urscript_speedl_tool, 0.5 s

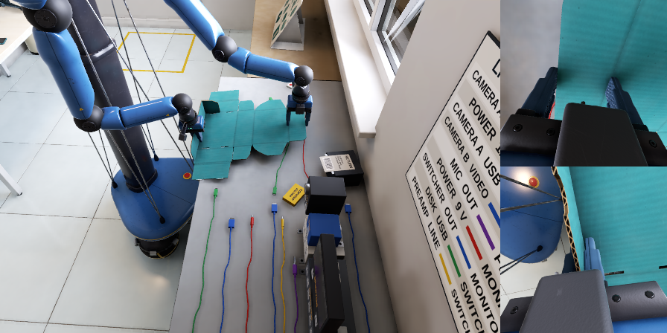R -211 968 1002, 14 97 19, 99 -13 -6, 7. L 206 910 1044, 2 100 0, -100 2 5, 68. Base. Camera 1720, 1 75 66, 100 -1 0

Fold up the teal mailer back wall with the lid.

speedl(in_tool([0.000, 0.075, 0.001, 0.17, -0.01, 0.04]), a=5) # right
rq_move(255) # right
speedl(in_tool([0.000, 0.000, 0.000, 0.00, 0.00, 0.00]), a=5) # left
rq_move(79) # left
set_base([0.002, 0.001, 0.001])
